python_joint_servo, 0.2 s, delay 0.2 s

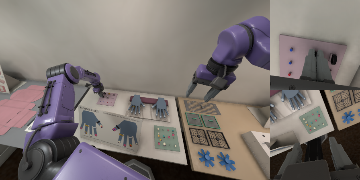R joints 141 32 65 97 96 112 -160, 446 -111 420, -1 0 -100, 0 -100 0, 60. L joints 114 39 -5 65 -1 -52 -90, 510 553 40, 0 0 -100, 97 24 0, 5. Torso joints 809. Base. Camera 124 32 705, 63 27 -73, 40 -92 0
right.servo_j([2.466, 0.553, 1.135, 1.692, 1.677, 1.951, -2.797])
right.gripper.move(0.060)
left.servo_j([1.987, 0.677, -0.084, 1.138, -0.010, -0.902, -1.572])
left.gripper.move(0.005)
torso.move(0.809)
base.move(0.000, 0.000, 0.000)

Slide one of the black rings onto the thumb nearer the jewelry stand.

right.servo_j([2.466, 0.554, 1.134, 1.693, 1.676, 1.950, -2.796])
left.servo_j([2.122, 0.651, -0.150, 1.226, -0.011, -0.932, -1.640])
left.gripper.move(0.000)
